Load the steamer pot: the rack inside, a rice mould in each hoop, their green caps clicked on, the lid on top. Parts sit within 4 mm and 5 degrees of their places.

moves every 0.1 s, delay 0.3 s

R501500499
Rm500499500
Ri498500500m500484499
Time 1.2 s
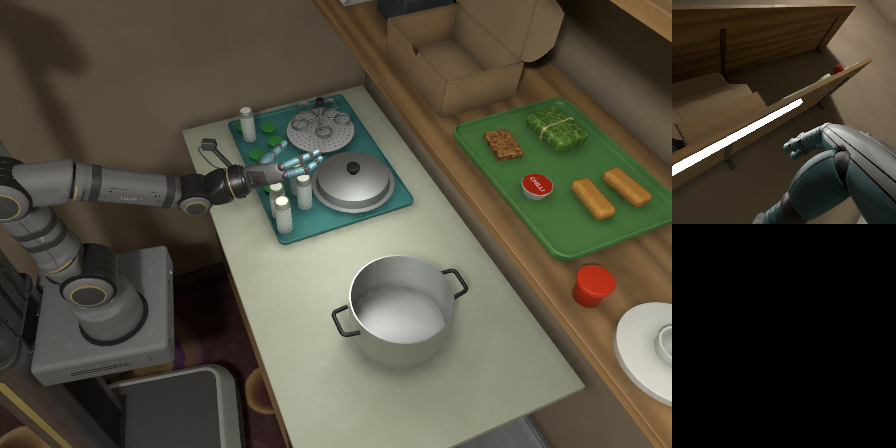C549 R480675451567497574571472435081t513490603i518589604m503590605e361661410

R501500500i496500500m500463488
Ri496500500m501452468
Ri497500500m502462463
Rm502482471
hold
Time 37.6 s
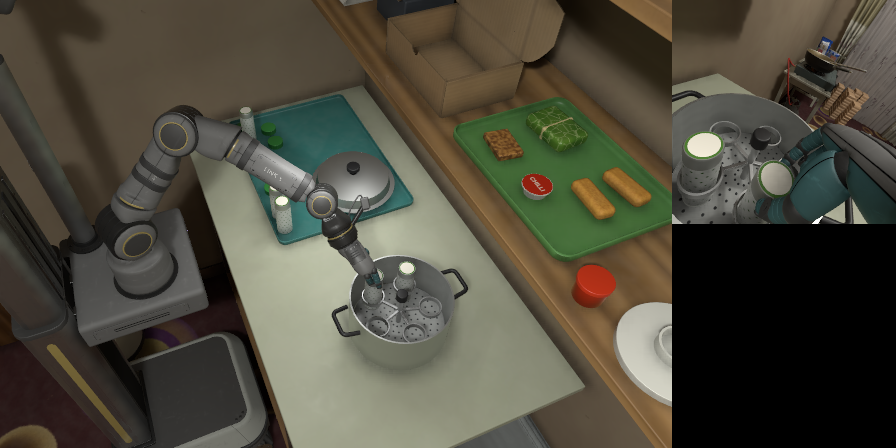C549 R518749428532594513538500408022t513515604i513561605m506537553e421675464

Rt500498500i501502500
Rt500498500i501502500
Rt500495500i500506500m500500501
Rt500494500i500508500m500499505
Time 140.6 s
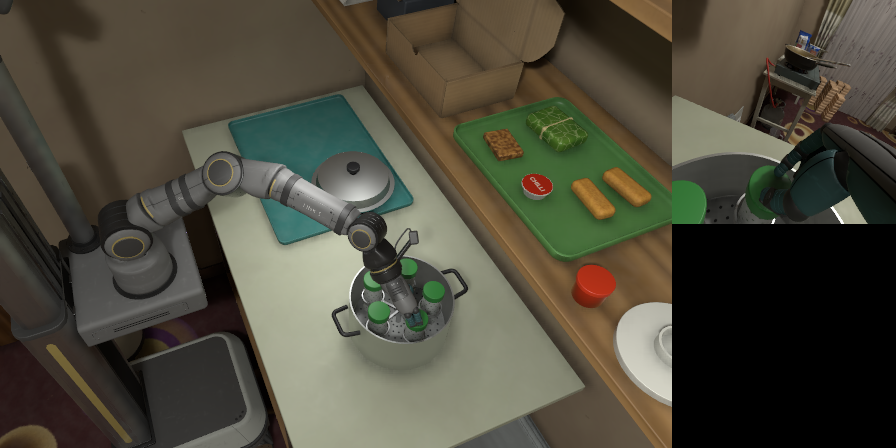C549 R540747404538592508523499403009t514524604i514553605m506537562e443698457

R503503499t496501500i499502501m500500501
R504490500t495492502i498511503
R505475504t495490503i498513504
R510468514500498499500t497491502i499510502m500500502
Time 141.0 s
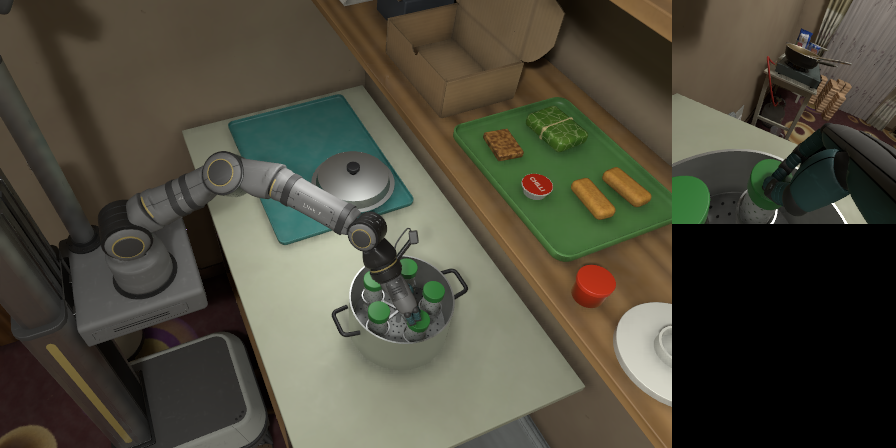C549 R540747405537592509523500403000t518533602i515543602m506537559e443698457

R516471526500496498500t499495501
R521486534500494498500
R524501537500494498500
R520515531501495498500
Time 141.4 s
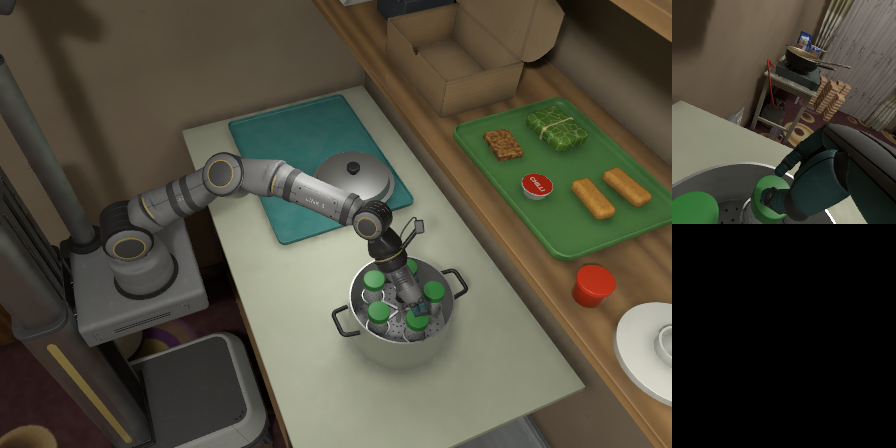C549 R542739408537593509523500403010t513524604i513555605m506537561e443697456

R513524521
R506526510
R502523504i500499500
R501519500
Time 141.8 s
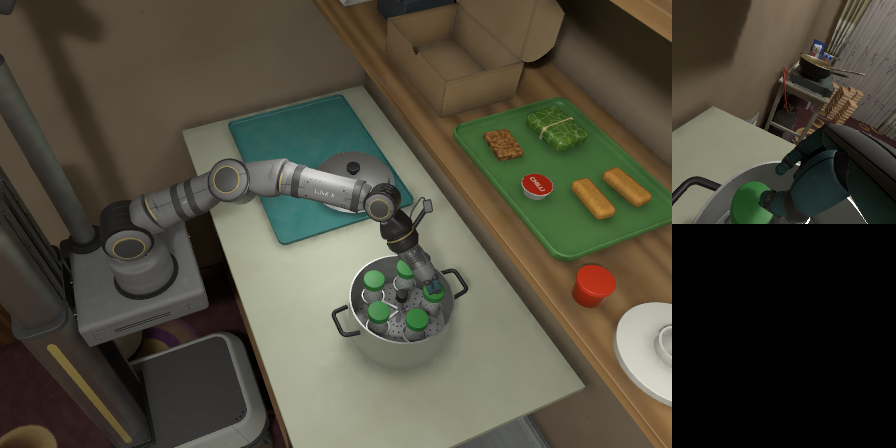C549 R550740420538592512530500405012t513522604i513556605m506537562e445701455

R500517499
R500519499t500501500
Rt498501500i499500500
hold
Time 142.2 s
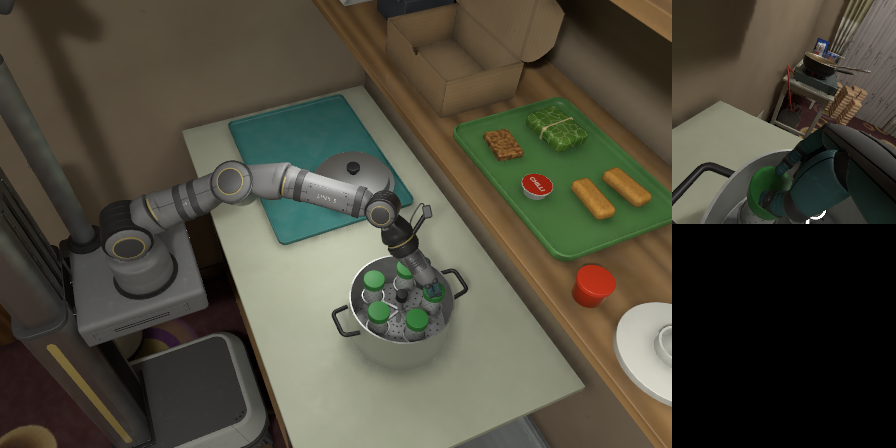C549 R551746422539591512531500405012t513522604i513556605m506537562e445704457

Rt497502500
Rt498505499i500496499
Rt498509498i500492498m500500498
R502513500t498508498i500493498
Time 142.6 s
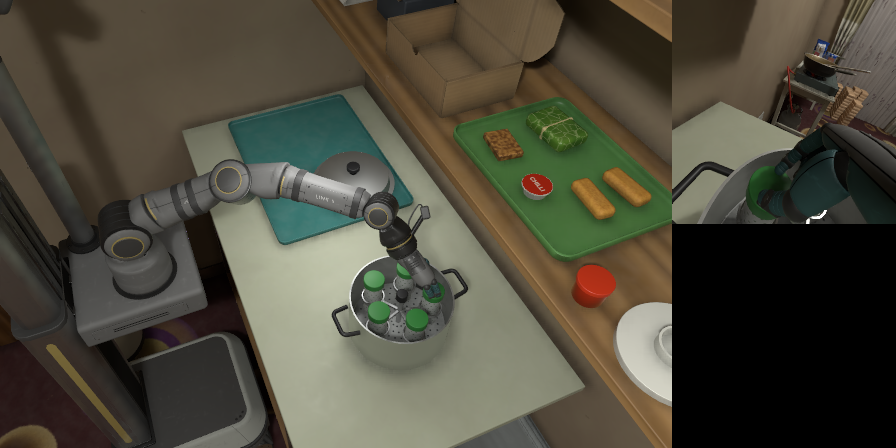C549 R550747422540591512531499405012t515522604i514556605m506537562e445704457

R502505500t498504499i500497499m500500499
R500493502t497498500i499502500m500500501
R497478506t498495501i499504501m499500502
R490469513500498501500t498495501i499504501e490483513
R481470522499496501500
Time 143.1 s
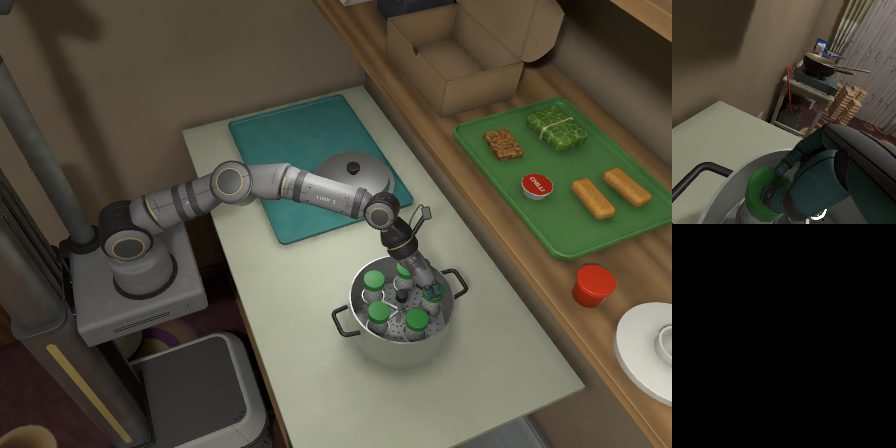C549 R550747421539591512530500405007t515526603i514554604m506537560e445704457

R475484530499494502500t500499500
R471498534499494503500
R475513529500495503500
R482523520
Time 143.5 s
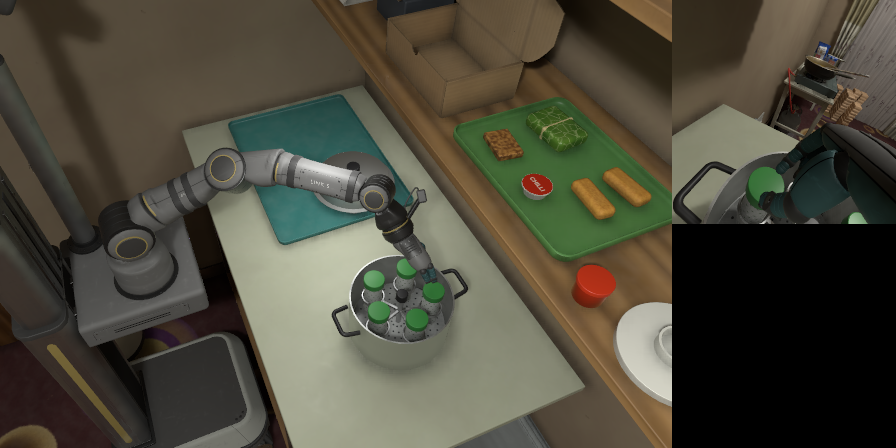C549 R546738427538592513533500406014t513521604i513557605m505537562e442699461

R491526509500499501500
R497523503
R500519500
R500517500
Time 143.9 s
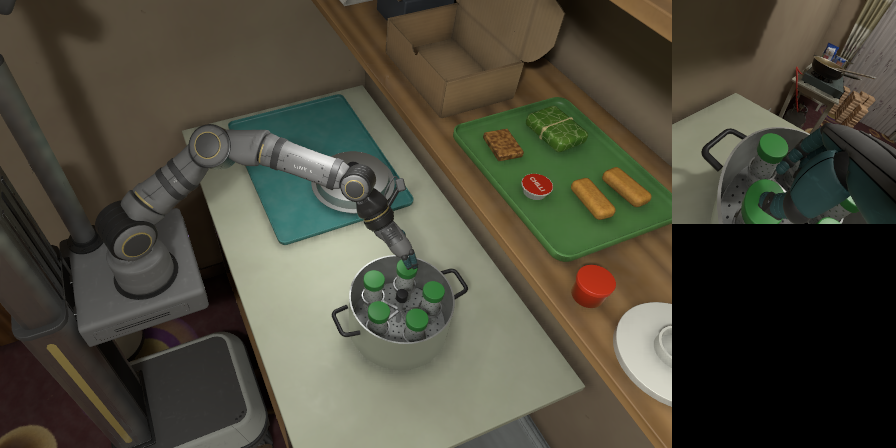C549 R538741436535593515538500408014t513521604i513558605m505537562e433692472

R500517500
Rt499501500i499499500
Rt499506499i500494499m500500499
Rt499511498i500489498m501500497
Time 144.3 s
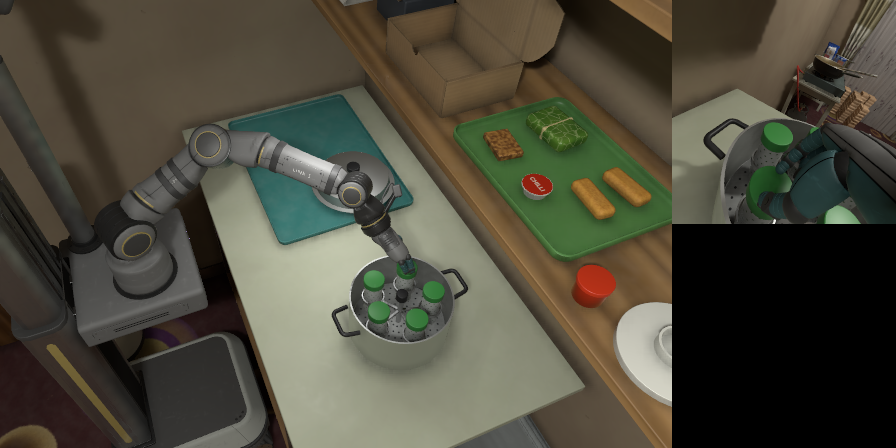C549 R537746437535592515539500408014t514520604i514557605m505537562e433693473

Rt499513497i501487497
Rm500500497
Rm500500497
Rt499501500i500495499
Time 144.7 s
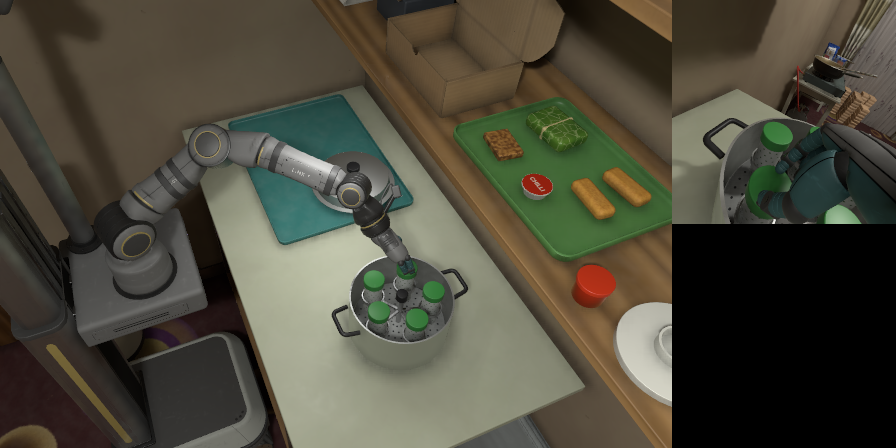C549 R537747437536592514539499408011t515523604i514556605m505537561e433693473

R500509505t499498501i499497500m500500499
R501501506t499494502i499501501m500500502
R500490509501499502500t499485503i498510502m500500504
R498477515t499479502i498516501m500500504
